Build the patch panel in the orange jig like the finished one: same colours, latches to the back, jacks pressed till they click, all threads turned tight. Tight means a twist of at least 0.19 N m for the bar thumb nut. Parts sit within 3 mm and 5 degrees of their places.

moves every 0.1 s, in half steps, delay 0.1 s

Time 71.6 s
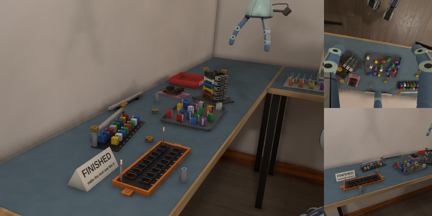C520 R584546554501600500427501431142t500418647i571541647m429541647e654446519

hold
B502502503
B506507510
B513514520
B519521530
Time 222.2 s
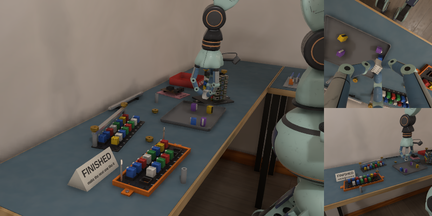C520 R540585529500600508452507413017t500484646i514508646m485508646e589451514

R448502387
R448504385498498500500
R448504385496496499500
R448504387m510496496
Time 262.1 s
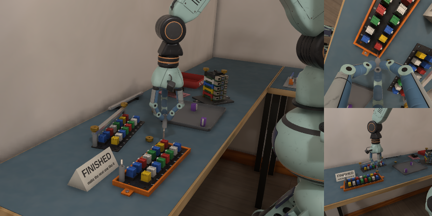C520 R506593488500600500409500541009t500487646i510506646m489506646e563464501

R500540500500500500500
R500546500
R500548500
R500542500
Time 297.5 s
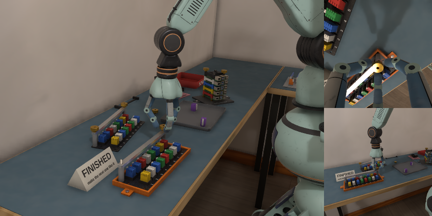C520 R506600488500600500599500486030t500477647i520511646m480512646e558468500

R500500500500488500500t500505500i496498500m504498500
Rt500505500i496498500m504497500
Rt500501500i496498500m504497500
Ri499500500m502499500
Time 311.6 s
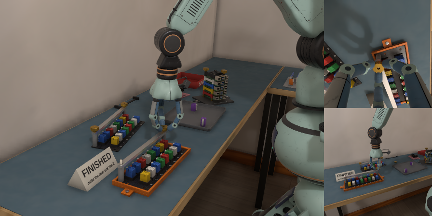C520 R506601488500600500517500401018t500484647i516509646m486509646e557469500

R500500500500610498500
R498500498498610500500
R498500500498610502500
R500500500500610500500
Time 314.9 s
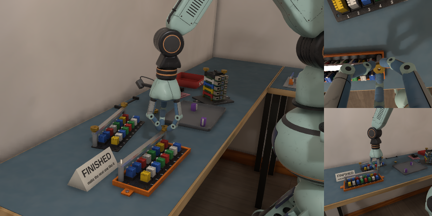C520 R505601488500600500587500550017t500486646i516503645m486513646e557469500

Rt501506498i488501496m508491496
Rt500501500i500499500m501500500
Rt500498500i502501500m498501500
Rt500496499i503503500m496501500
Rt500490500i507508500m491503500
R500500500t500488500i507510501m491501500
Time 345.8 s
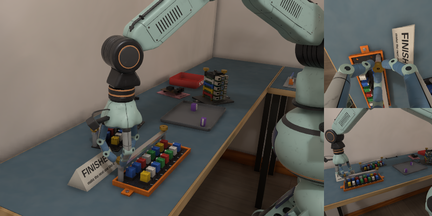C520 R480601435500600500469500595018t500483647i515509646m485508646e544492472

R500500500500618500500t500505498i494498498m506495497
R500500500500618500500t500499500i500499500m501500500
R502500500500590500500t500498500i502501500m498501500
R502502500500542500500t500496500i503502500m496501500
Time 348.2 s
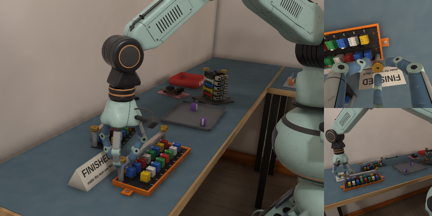C520 R480600435500600500415500448038t500473647i523514646m477513647e544492472

R500500500500382500500
R500500500502384500500
R500500500502382502500
R500500500500382502500
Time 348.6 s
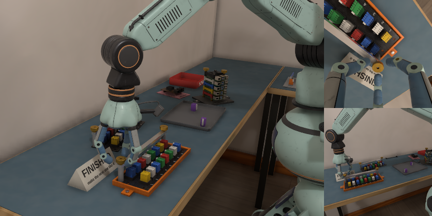C520 R480600436500600500486500401038t500473647i523514646m477513647e544492472

R500500500500384500500
R500500500502382500500
R500500500502384500500
R500500500500384500500
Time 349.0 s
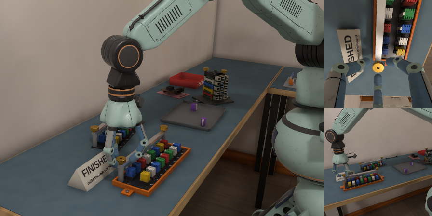C520 R480600436500600500568500427038t500473647i523514646m477513647e544492472

R500500500500384502500t500506500i497498501m505497500
R500500500500382502500
R500500500500408500500t500506500i496498500m505497500
R500500500500454500500t500506500i495497500m505497500
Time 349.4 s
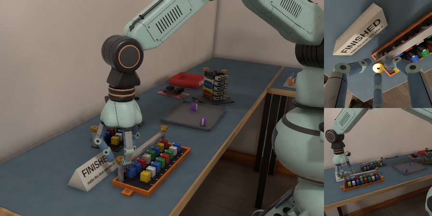C520 R480600435500600500600500505031t500478647i522513647m480512647e544492472

Rt500506500i495497500m505497500
Rt500506500i495497500m505497500
Rt500501499i495497499m501499499
Rt500504498i497498498m504498498
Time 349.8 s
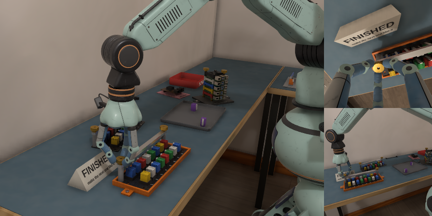C520 R480600435500600500597500525021t500482648i517510647m484509648e544492472

R500502500500508500500t500508496i493496496m509495495
R500502500500548500500t500512495i489494494m513493494
R500502500500592500500
R502500500500612498500i488494494m512492493
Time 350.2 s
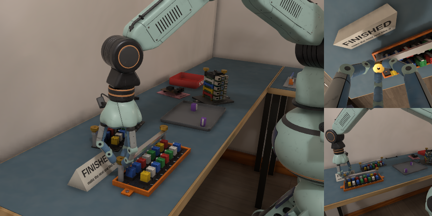C520 R479601435500600500600500510019t500483647i516509646m485509647e544492472

R502500500500618498500t500511495i486494493m513490493
R500502500500616500500t500513494i484493492m514489492
R500500500500618500500m515489491
R500500500498618500500i483493492
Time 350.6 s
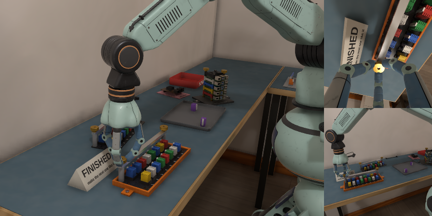C520 R480601436500600500573500432018t500484647i516508646m486509647e544492472

R498500500498618500500
R500500500498616498500
R500500500500618498500i483494492m514488492
R500500498500620500500
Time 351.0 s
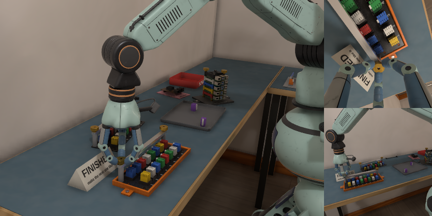C520 R480601436500600500494500400018t500484647i516508646m486509647e544492472

R498500498500616500500
R498500500498616500500
R498500500498618500500
R498500500498618500500
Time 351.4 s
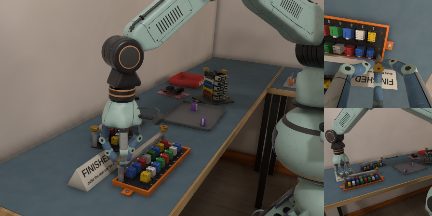C520 R480601436500600500419500441018t500484647i516509646m485508647e544492472

R498500500500616500500
R498500500500620500500
R498500500498618500500
R498500502498616500500
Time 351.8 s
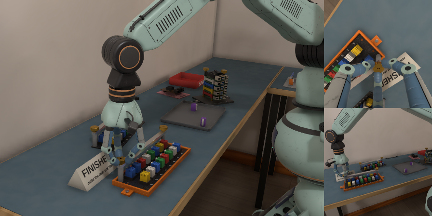C520 R480601435500600500403500526018t500484647i516508646m485509647e544492472

R498500502498618500500
R500500502500620500500
R500500502500610500500i483497492m514487491
R500502500500568500500
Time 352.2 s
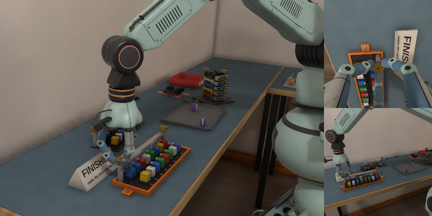C520 R480601435500600500458500591018t500484647i517506646m486510647e544492472

R498500502500526500500i481500492m512485491
hold
hold
R500500502500522500500t500514493i479500491m513483489
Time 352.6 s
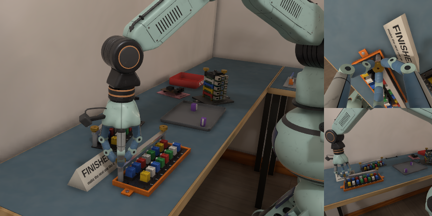C520 R480601435500600500488500599018t500484647i517506646m487510647e544492472

R500500502500546500500t500515492i478500490m514482488
R500500502500556500500
R500500502500556500500i478501490m514481489
R500500502500558500500
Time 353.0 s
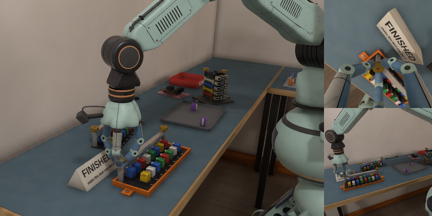C520 R480601435500600500514500599018t500484647i516506646m486510647e544492472

R500500502500558500500
R500500500500558500500i477502490m513480488
R500500500500554500500
R500500500500534500500i479501490m512477488
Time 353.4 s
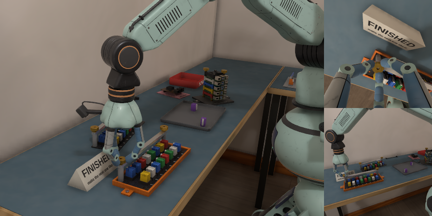C520 R480601435500600500554500584018t500484647i515507646m487511647e544492472

Ri482495491
hold
Ri484494492
Rt500512495i488496494m511485492
Rt500504498i495499498m503494498
Rt500499500i501501500m499500500
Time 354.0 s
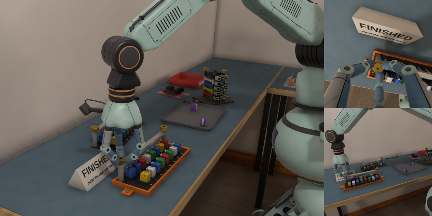C520 R480601436500600500565500576018t500483647i513511646m488511646e544492472

Rt500497500i502502500m497501500
Rt500495500i504503500m495501500
Rt500491499i508503500m490501500
Ri507501501m489501500
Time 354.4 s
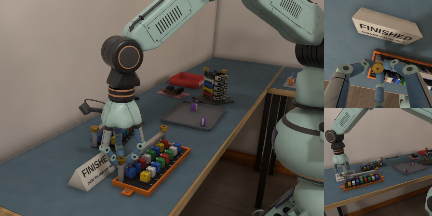C520 R480601436500600500566500575024t500480647i515513646m486514646e544492472

Rt500496500m493500500
Ri502499500m498500500
Rt500501500
Rm501499500
R500496500i501500500
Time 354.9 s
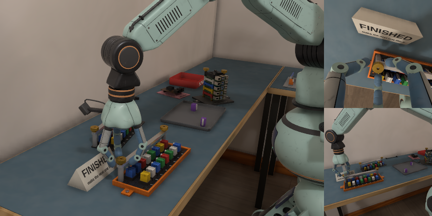C520 R480601435500600500566500575037t500473647i522513646m477514646e544492472

R500486500t500494500i506503500m495503500
R500462500t500489500i511506500m490506500
R502438500
R509414505t500494500
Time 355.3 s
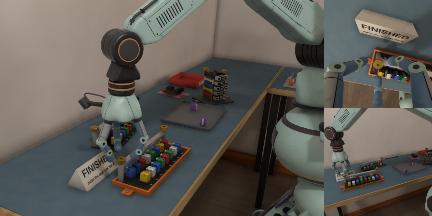C520 R480595435500600500566500575051t500466647i529517647m471517647e545490472

R519400509
R538400518
R557408528
R575442537
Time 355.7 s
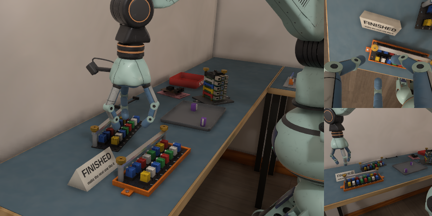C520 R486574438499600500566500575060t500462647i533519646m467519646e553478477

R581476538
R572496533
R557500526
R532500517
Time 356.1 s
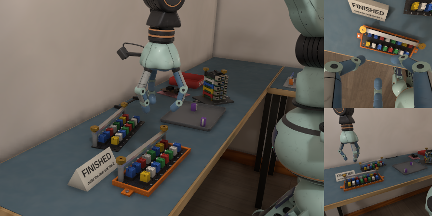C520 R502569446499600500566500575060t500462647i533519646m467519646e566464484

R509500505
hold
hold
R500500500
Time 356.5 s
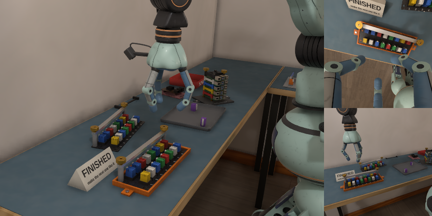C520 R504569447500600500566500575060t500462647i533519646m467519646e569462486

hold
hold
hold
hold
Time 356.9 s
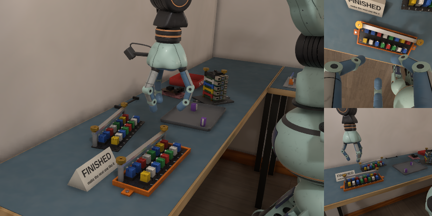C520 R504569447500600500566500575060t500462647i533519646m467519646e569462486

hold
hold
hold
hold
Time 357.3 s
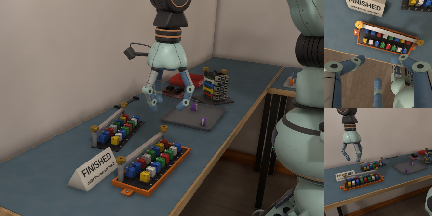C520 R504569447500600500566500575060t500462647i533519646m467519646e568462486

done
